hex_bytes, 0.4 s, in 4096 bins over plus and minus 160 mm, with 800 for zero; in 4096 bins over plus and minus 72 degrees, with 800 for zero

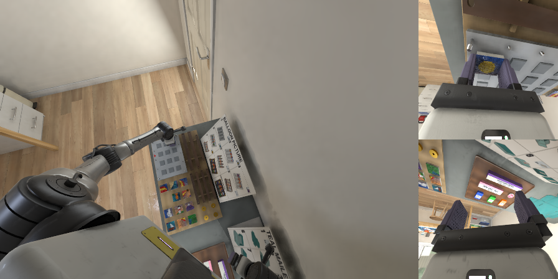R 128 717 -244, -17 98 -13, 79 6 -61, 94. L -244 930 351, 0 100 0, 29 0 -96, 44. Base. Camera 1794, 0 93 36, 100 0 0

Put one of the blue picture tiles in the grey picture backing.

8008008008008008000007FD7FC84C800800800A19800800800
